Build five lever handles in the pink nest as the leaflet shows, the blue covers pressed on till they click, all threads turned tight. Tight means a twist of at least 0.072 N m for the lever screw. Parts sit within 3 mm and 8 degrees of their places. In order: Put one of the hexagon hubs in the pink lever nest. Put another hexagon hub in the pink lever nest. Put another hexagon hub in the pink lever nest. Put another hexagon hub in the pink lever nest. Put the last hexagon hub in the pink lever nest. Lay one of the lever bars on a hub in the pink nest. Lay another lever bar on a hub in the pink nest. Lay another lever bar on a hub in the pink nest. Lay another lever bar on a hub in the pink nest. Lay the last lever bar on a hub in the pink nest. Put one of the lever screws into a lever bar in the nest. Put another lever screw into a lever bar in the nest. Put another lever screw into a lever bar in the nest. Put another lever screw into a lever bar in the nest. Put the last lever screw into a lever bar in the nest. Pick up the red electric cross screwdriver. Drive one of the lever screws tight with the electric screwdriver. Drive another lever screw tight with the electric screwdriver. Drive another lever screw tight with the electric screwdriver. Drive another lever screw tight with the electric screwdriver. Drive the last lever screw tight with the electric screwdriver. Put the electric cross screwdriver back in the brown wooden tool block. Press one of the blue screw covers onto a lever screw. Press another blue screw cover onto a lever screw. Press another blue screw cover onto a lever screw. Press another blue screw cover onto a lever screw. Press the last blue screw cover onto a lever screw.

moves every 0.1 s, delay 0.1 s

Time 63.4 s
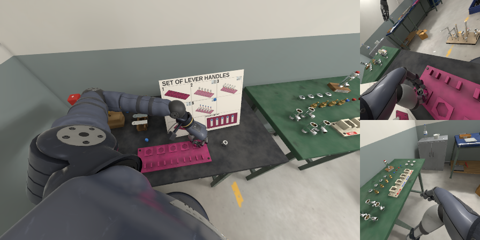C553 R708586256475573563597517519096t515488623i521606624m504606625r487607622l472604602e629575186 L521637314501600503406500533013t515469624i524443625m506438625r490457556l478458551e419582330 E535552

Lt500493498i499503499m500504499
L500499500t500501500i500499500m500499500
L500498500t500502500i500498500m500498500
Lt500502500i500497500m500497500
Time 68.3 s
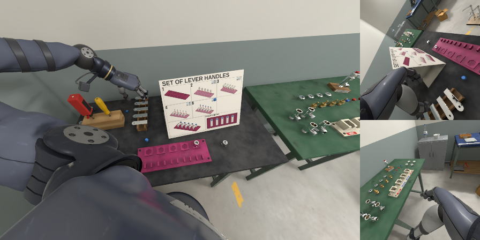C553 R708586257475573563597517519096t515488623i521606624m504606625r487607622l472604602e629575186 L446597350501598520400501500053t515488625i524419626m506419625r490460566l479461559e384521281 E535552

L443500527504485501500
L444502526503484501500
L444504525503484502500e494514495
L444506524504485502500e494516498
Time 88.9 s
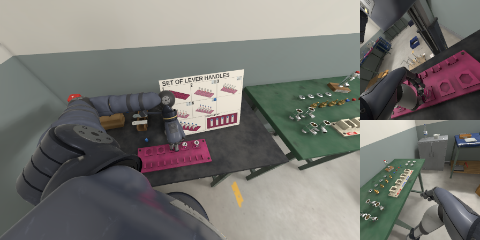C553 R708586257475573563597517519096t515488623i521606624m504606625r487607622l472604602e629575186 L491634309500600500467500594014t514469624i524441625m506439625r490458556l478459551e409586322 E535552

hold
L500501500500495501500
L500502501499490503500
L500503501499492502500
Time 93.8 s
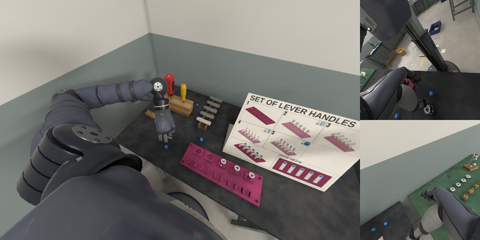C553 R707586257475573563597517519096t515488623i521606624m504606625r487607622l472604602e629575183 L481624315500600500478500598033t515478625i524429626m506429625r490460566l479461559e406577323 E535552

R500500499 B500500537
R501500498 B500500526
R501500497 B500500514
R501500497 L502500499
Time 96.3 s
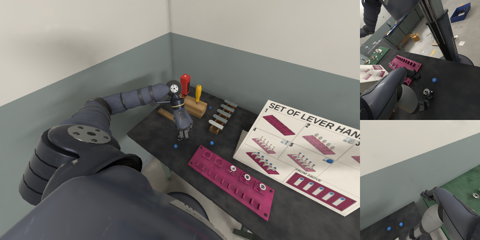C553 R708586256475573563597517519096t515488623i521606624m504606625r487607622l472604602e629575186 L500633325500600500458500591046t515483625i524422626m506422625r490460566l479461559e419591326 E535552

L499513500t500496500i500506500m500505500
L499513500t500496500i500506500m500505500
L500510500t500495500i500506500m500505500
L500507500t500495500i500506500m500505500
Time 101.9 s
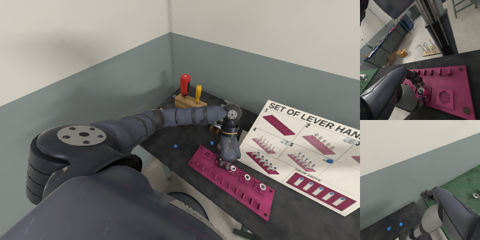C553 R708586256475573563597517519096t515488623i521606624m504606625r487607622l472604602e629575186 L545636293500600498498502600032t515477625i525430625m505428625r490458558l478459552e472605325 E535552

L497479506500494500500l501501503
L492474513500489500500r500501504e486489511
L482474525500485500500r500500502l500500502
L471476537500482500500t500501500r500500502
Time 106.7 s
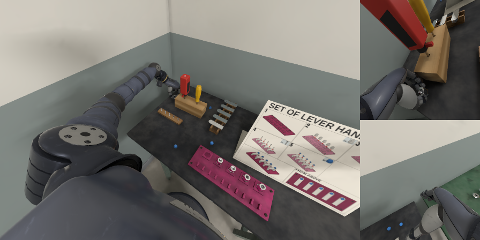C553 R708586256475573563597517519096t515488623i521606624m504606625r487607622l472604602e629575186 L490640403500600500401500484016t515470624i524439626m507438625r490460565l479461559e431590332 E535552

Lt501487497i499506498r500500497
L500498500t501487496m499507497r500500497l501499498
L500493500t501486496l501499498
L500484500r500500497l501499498e495491502
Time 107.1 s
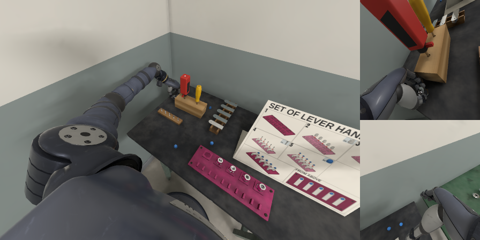C553 R708586256475573563597517519096t515488623i521606624m504606625r487607622l472604602e629575186 L490640403500600500401500484015t515469624i524440625m506438626r490460562l479460556e431590332 E535552

L501469500500501500500i498507498l500500498
L504456500500502500500t501486496m500508497r500499497l500500498
L509445501500502500500t501484495i498508497l500500498
L515439502500502500500t502483494m500509496r500499498l500499498
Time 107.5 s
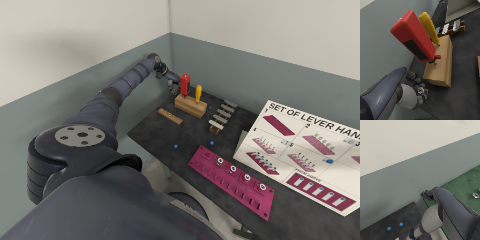C553 R708586256475573563597517519096t515488623i521606624m504606625r487607622l472604602e629575186 L492626403500600500401500485014t515469624i523439626m506439626r490459559l479460553e430585334 E535552

L522439502500502500500i499509497r500499498
L529442500500503500500
L536446497500504500500t501483495r499499499
L541452492500504500500
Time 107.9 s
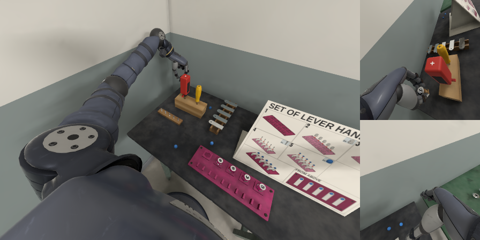C553 R708586256475573563597517519096t515488623i521606624m504606625r487607622l472604602e629575186 L502600404500600500401500489014t516468624i524440625m506439626r490458556l478459551e437576339 E535552

L545460481500507500500
L544468470500510500500e523488505
L538480456500515500500e513497502
L528491446500518500500e503507499
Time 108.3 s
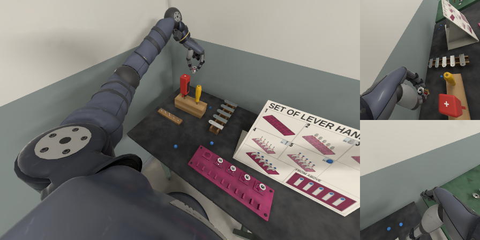C553 R708586256475573563597517519096t515488623i521606624m504606625r487607622l472604602e629574186 L520584394500600501400500501014t515469624i524440625m506439625r490458556l478459551e449568343 E535552

L517502439499520500500
L510509437499521499500
L505517437499521499500
L502522439499520500500
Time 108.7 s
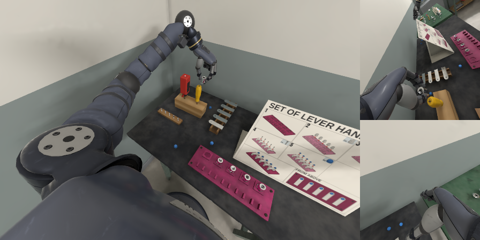C553 R708585256475573563597517519096t515488623i521606624m504606625r487607622l472604602e629574186 L528585368500600501405500531014t515469624i524440625m506439625r490458556l478459551e449573342 E535552

L502527441499519500500
L502531442499519500500
L503535444499517500500
L503539447499515500500
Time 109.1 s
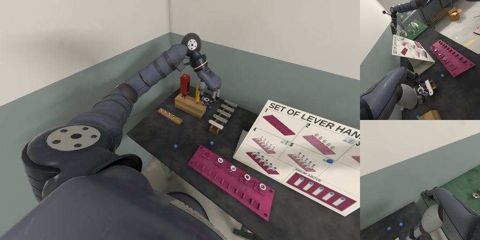C553 R708585256475573563597517519096t515488623i521606624m504606625r487607622l472604602e629574186 L530597343500600501417499556014t515469624i524440625m506439625r490458556l478459551e445583339 E535552

L504541449499513500500
L505542451499512500500e498523488
L506544452499510500500e499522488
L505544453499508500500
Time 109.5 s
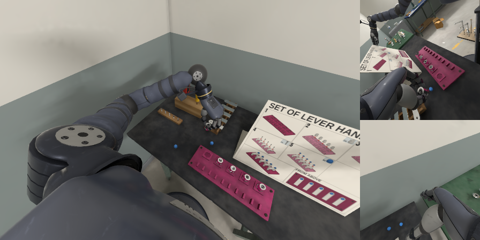C553 R708586256475573563597517519096t515488623i521606624m504606625r487607622l472604602e629575186 L532615321500600501430499571014t515469624i524440625m506439625r490458556l478459551e444593334 E535552

L503540458500506499500
L502534464500504499500
L501524474
L501515484500501500500
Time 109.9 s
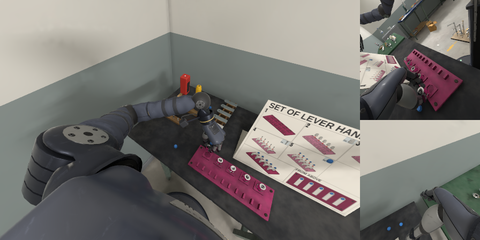C553 R708585257475573563597517519096t515488623i521606624m504606625r487607622l472604602e629574186 L533632304500600500436500576014t515469624i524440625m506439625r490458556l478459551e444602328 E535552

L500506493500501500500
hold
hold
hold
L500500500
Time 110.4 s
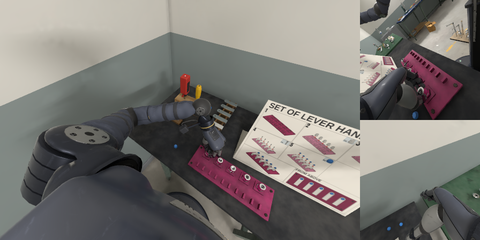C553 R708585256475573563597517519096t515488623i521606624m504606625r487607622l472604602e629574186 L534634301500600501436500577014t515469624i524440625m506439625r490458556l478459551e445605326 E535552

L499501500500500498500
L499501500500499495500
L498501500500499495500
L498503500
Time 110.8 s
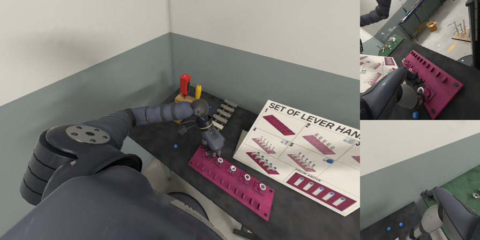C553 R708586256475573563597517519096t515488623i521606624m504606625r487607622l472604602e629574186 L534634302504600501436502576014t515469624i524440625m506439625r490458556l478459551e442605326 E535552

L499504500
L501505500
L501505500
L500505500
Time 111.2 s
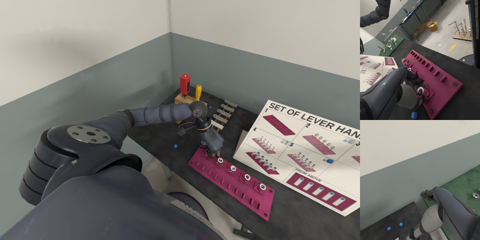C553 R708586256475573563597517519096t515488623i521606624m504606625r487607622l472604602e629574186 L534636301505600500436503576014t515469624i524440625m506439625r490458556l478459551e441606325 E535552

L499503500
hold
L500501500
hold
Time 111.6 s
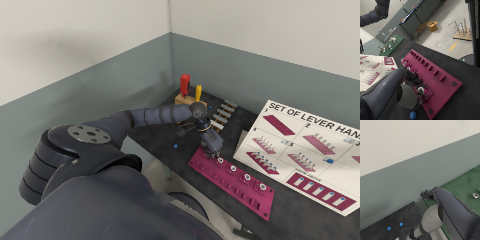C553 R708585256475573563597517519096t515488623i521606624m504606625r487607622l472604602e629574186 L533638302505600501436503576014t515469624i524440625m506439625r490458556l478459551e441606324 E535552

hold
Lt501491498i499505499m500504499
L500499500t500499500i500500501m500501500
Lt500501500i500498500m500499500
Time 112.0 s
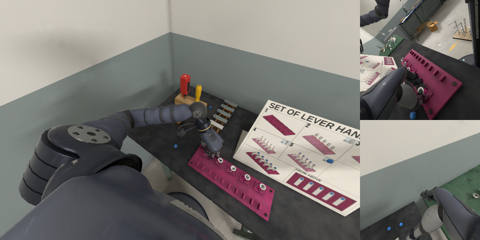C553 R708585257475573563597517519096t515488623i521606624m504606625r487607622l472604602e629574186 L533638301505600501436503576015t515469625i524440626m506438626r490458556l478459551e441606324 E535552

L500498500t500503499i500497499m500497499
Lt500503499i500496499m500496499
L500497500t500507500i500492500m500492500r500501502l500501502
L500493500t500514500i500484500m500485500r501503503l500501504
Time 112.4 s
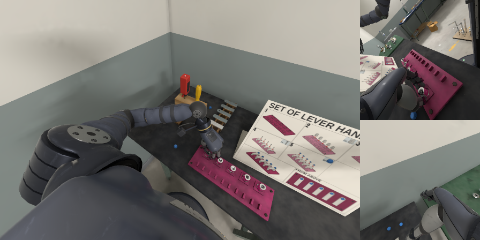C553 R708585256475573563597517519096t515488623i521606624m504606625r487607622l472604602e629574186 L533637301505600500436503576022t515473624i524436625m506435625r490458556l478459551e441606325 E535552

L500489501500499499500t500515500i500483500m500484500r500501506l500501503
L503487504500494500500l501501505
L507488510500488500500i499495500r500501503l501501504
L517489525500480500500r500500502l501501504
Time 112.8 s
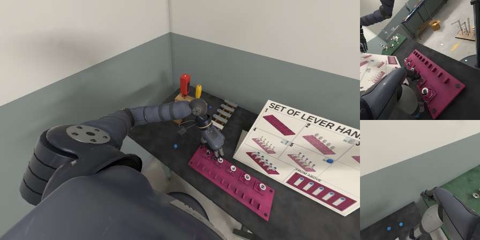C553 R708585257475573563597517519096t515488623i521606624m504606625r487607622l472604602e629574186 L534632303505600501431503572054t515488624i524418625m506418625r490460562l478460556e441605326 E535552

L525491539499472501500r500500502l500500502
L530492547499469501500r500500502l500500501
L531494549500468501500r500500502
L530495549500467501500
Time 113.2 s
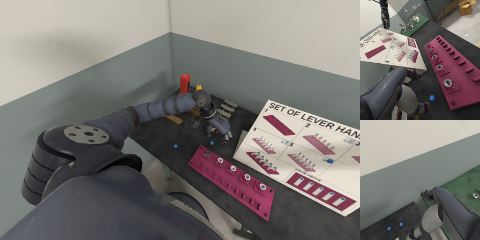C553 R708585256475573563597517519096t515488623i521606624m504606625r487607622l472604602e629574186 L545629320504600501408503539056t515489624i523418625m506417625r490460565l478461559e445604327 E535552

L528495548500466501500
L526497546500467501500
L525498544500467501500
L524499543500467500500
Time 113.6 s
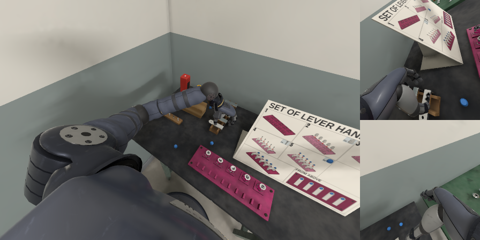C553 R708585257475573563597517519096t515488623i521606624m504606625r487607622l472604602e629574186 L557627340501600501400501491056t515489624i523418625m506417625r490460566l478461559e455603329 E535552

L524500543500467500500
L525501543500467500500
L525502543500467500500
L523504539501470500500
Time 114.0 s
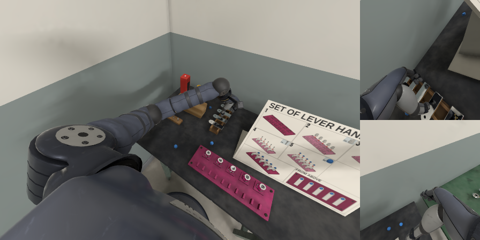C553 R708585256475573563597517519096t515488623i521606624m504606625r487607622l472604602e629574186 L567627359500600500416500445056t515489624i523418625m506417625r490460566l478461559e469602329 E535552

L519505534501475501500
L513506525501483500500
L508505516501490500500
L503504508
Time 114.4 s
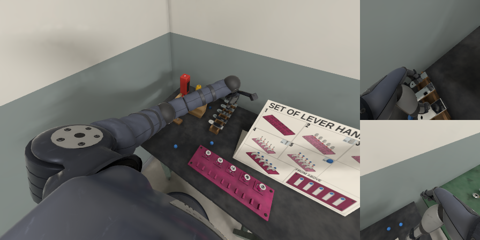C553 R708586256475573563597517519096t515488623i521606624m504606625r487607622l472604602e629574186 L574629372500600500438500422056t515489624i523418625m506417625r490460566l478461559e483598327 E535552

hold
hold
hold
L500502500t500495500i500505500m500505500
L499504500
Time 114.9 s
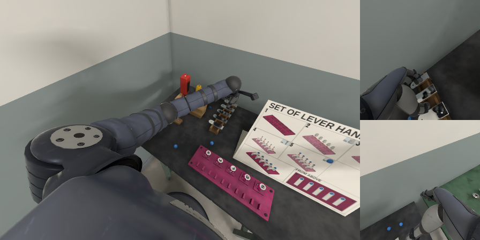C553 R708585256475573563597517519096t515488623i521606624m504606625r487607622l472604602e629574186 L574630373500600500440500420056t515489624i523418625m506417625r490460566l478461559e485598327 E535552

L499508499500501500500t500495500i500505500m500505500
L499510499t500496500i500505500m500505500
L499511500t500496500i500505500m500505500
L500511500t500496500i500505500m500505500
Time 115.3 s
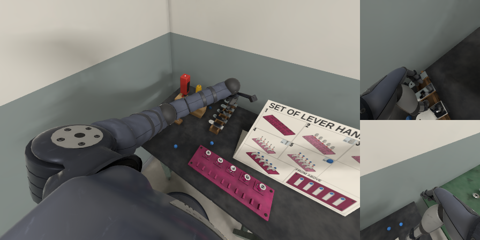C553 R708585256475573563597517519096t515488623i521606624m504606625r487607622l472604602e629574186 L574633373500600500439500421044t515483624i523424625m506424625r490460566l478461559e484599326 E535552

L500509500t500496500i500505500m500505500
L499506500t500497500i500505500m500505500
Lt500496500i500505500m500504500
Lt500496500i500505500m500505500
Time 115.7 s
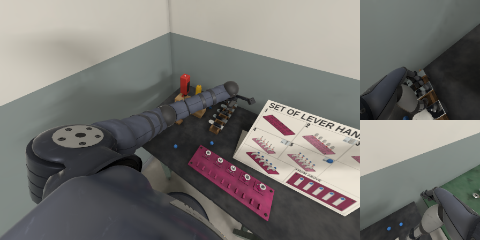C553 R708585257475573563597517519096t515488623i521606624m504606625r487607622l472604602e629574186 L574636373500600501439501421034t515479624i523430625m506430625r490460566l478461559e484600326 E535552

Lt500496500i500505500m500505500
Lt500496500i500501500m500504500
L500501500t500496500i500499500m500504500
Lt499500500i500502500m499500500
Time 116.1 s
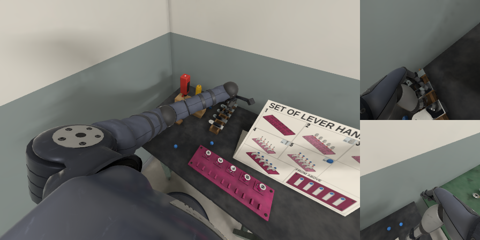C553 R708586256475573563597517519096t515488623i521606624m504606625r487607622l472604602e629574186 L574637373500600500439500421024t515475624i523435626m506436625r490460566l478461559e484600325 E535552

Lt500493498i500506498m500503498r500500499l501500499
Lt501485496i499510497m500507497r500500497l501500497
Lt502479494i499511497m500510496
Lr500500497
L500498500i499510497r500500497l501500498
